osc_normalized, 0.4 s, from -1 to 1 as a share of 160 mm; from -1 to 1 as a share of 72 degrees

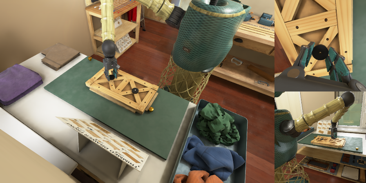R 672 -284 102, 1 0 -100, 97 -25 1, 46. Base. Camera 1118 338 825, -50 -41 -76, -69 72 7

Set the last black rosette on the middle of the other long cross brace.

[-0.030, -0.098, -0.065, -0.001, 0.000, -0.004, 0.34, 0.000, 0.000, 0.000]
